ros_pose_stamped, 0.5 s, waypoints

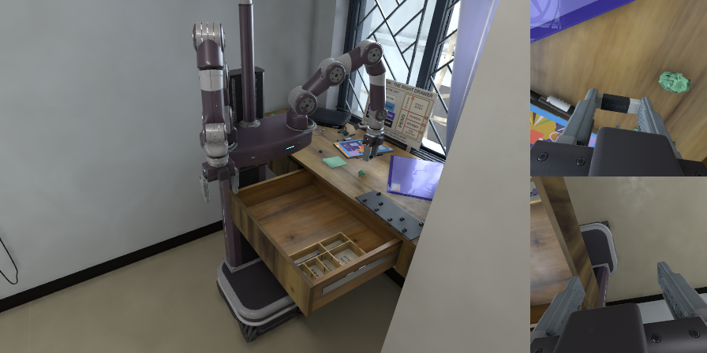R 255 -276 1065, 1 -1 -100, 0 -100 1, 94. L 171 526 945, 0 0 -100, 16 -99 0, 51. Base. Camera 1100 -587 1696, -73 42 -54, 50 87 -1
right_pose: {position: {x: 0.2546, y: -0.2756, z: 1.0655}, orientation: {x: 1.000, y: 0.000, z: 0.004, w: 0.003}}
right_gripper: {position: 0.0940}
left_pose: {position: {x: 0.1707, y: 0.5263, z: 0.9454}, orientation: {x: -0.997, y: -0.081, z: 0.001, w: 0.001}}
left_gripper: {position: 0.0515}
base: {forward: 0.0000, left: 0.0000, turn_left: 0.000}

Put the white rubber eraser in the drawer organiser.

right_pose: {position: {x: 0.2557, y: -0.2759, z: 1.0652}, orientation: {x: 1.000, y: 0.000, z: 0.004, w: 0.002}}
left_pose: {position: {x: 0.2978, y: 0.3731, z: 0.9577}, orientation: {x: -0.977, y: 0.211, z: 0.001, w: 0.000}}
left_gripper: {position: 0.0417}
